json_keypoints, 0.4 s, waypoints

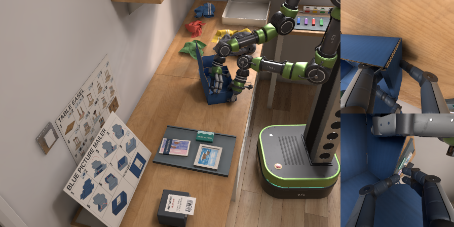R 556 79 88, 9 90 -43, -45 42 78, 4, tips 0 -3 139, 12 18 146, -12 18 147. L 479 68 34, 35 -23 -91, 0 97 -25, 4, tips 0 12 143, 12 -10 145, -12 -8 146. Base. Camera 618 1395 1221, 10 -71 -70, -99 -5 -10
{"right": {"points": [545.5, -28.5, 140.6, 561.4, 74.0, 79.1, 550.5, 84.1, 97.8], "thumb": [0.0, -2.9, 138.9], "index": [11.5, 18.3, 146.2], "middle": [-11.5, 17.9, 146.9]}, "left": {"points": [436.7, 96.6, 142.4, 478.8, 79.9, 30.6, 478.8, 56.9, 36.6], "thumb": [0.0, 11.7, 143.3], "index": [11.5, -10.4, 144.9], "middle": [-11.5, -8.1, 146.2]}, "base": [0.0, 0.0, 0.000]}

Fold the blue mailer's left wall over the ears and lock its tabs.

{"right": {"points": [539.7, -29.0, 121.0, 564.3, 61.7, 37.9, 532.3, 93.6, 95.4], "thumb": [0.0, -52.1, 148.0], "index": [11.5, 18.5, 146.2], "middle": [-11.5, 17.6, 147.0]}, "left": {"points": [438.6, 97.1, 141.2, 480.6, 78.6, 29.9, 480.7, 59.3, 34.9], "thumb": [0.0, -1.5, 138.2], "index": [11.5, 2.0, 139.5], "middle": [-11.5, 13.0, 134.0]}}
